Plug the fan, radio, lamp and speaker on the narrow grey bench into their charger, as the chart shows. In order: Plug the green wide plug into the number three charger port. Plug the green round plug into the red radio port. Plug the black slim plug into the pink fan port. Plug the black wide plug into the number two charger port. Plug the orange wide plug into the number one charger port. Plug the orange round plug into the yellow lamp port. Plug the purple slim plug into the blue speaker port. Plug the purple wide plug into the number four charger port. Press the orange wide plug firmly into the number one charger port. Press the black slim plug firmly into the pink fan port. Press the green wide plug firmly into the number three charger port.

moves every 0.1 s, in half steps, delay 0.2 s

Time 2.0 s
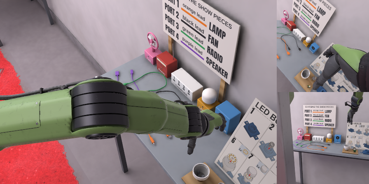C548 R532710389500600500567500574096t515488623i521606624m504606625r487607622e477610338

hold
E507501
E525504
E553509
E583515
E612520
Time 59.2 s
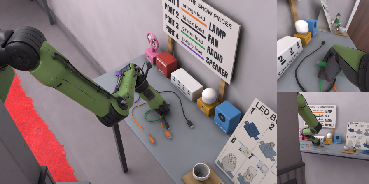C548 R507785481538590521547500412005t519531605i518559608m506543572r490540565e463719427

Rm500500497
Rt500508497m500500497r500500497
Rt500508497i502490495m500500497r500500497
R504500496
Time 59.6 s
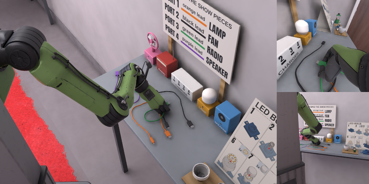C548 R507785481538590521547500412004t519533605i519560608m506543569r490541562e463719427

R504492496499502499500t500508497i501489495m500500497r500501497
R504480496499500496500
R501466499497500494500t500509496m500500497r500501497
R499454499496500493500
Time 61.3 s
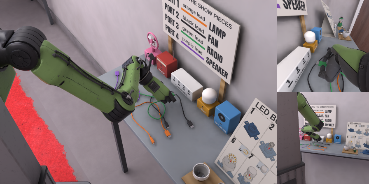C548 R517776489544585528552502415004t517533606i518560609m506545563r490543556e468715429

R507500507
hold
hold
hold
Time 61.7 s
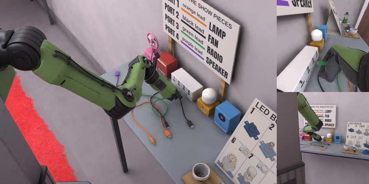C548 R521777492543584532554505416004t517533606i518560609m506545563r490543556e468715431

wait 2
R506502503
R513504504499500501500
R511504506
R508502506
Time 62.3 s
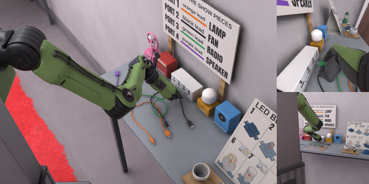C548 R522778492543584532554505416004t517533606i518560609m506545563r490543556e468715432

hold
hold
hold
R503498500
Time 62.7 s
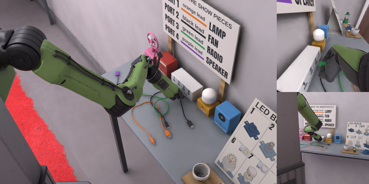C548 R523778493542585532554505416004t517533606i518560609m506545563r490543556e468715433

hold
R503498503
R503500503
R504500504
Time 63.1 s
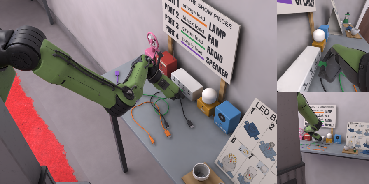C548 R524778493542585532554505416004t517533606i518560609m506545563r490543556e468715433

hold
R504498504
R504498504
hold
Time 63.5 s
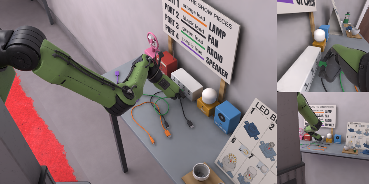C548 R525778494542585532554505416004t517533606i518560609m506545563r490543556e468715434

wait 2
R503498506
R504498507
R506500509500500500500
R507500510
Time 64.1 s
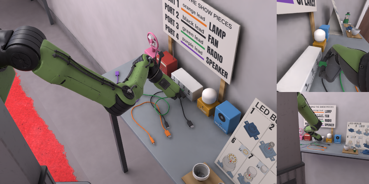C548 R525778494542585532554505416004t516533606i518560609m506545563r490543556e468715434

R508498511
R510498513500498500500
hold
hold
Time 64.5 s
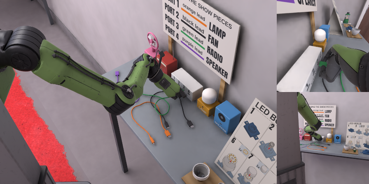C548 R525778494542585531554505416004t516534605i518560609m506545563r490543556e468715435

hold
R504498507t502508497i502490495
R503498503500500500500t501500500i500499500
R501500501493498501500t500498500i500501500
R496500499487498504500t500496501i500503500
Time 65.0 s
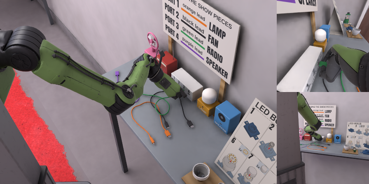C548 R525778494542585532554505416004t515534605i518560609m506545563r490543556e468715435

R486500491490498504500t500496501i500503499
R478502486
R482502487497500500500t500500499i499502499m500500501
R492502491t501501499m500499505r500498504
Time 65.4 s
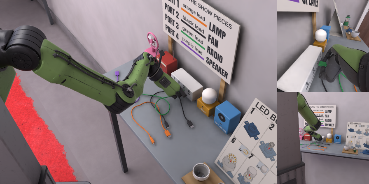C548 R523778493540588527555501417010t515530606i518564609m506545563r490543556e468715434

R499504499t502501500m500500506r500499505
R499502501500500500500i500500499m500500506r500499505
R499500501t501500501m500500505r500499506
Rm500499505
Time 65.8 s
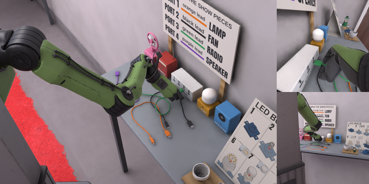C548 R522779492539588526555500416010t517530606i517565608m506545568r490541560e468715434

Ri500499500r500499504
hold
Rt500505500i500495500m500500501
R500500500
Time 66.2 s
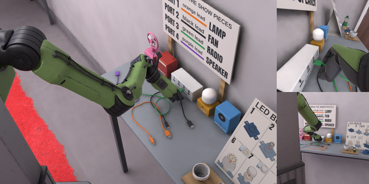C548 R522779492539588526555500416009t517530607i518564608m506544573r490540566e468715434

R499500499i500495500
Ri501495500
R501498499i501495500
Rt501501500i501495500
